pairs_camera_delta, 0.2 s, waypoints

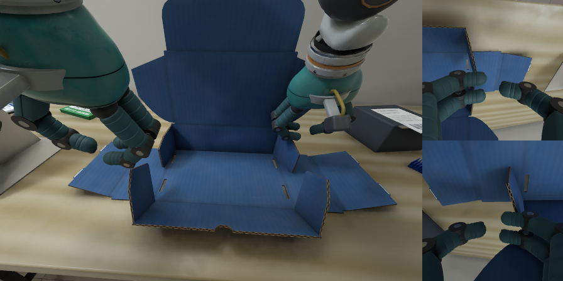R 183 -14 326, 22 55 80, -97 6 23, 15, tips 0 -16 130, 12 18 132, -12 15 131. L -127 14 199, -19 62 76, -98 -18 -9, 14, tips 0 16 130, 12 -15 130, -12 -15 130. Base. Head 0 34. Camera 1047, 0 -83 -56

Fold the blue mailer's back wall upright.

R: position x=+2 y=+9 z=+8 rotation rx=-0.2 ry=+1.1 rz=-0.7 grip=+8 thumb thumb_x=+0 thumb_y=+0 thumb_z=+0 index index_x=+0 index_y=+16 index_z=+8 middle middle_x=+0 middle_y=+0 middle_z=+0 | L: position x=-6 y=+10 z=+6 rotation rx=+1.5 ry=-0.8 rz=+1.2 grip=+1 thumb thumb_x=+0 thumb_y=+0 thumb_z=+0 index index_x=+0 index_y=+0 index_z=+0 middle middle_x=+0 middle_y=+0 middle_z=+0 | base forward=+0 left=+0 turn_left=+0.0 | head pan=+0.2 tilt=+0.0
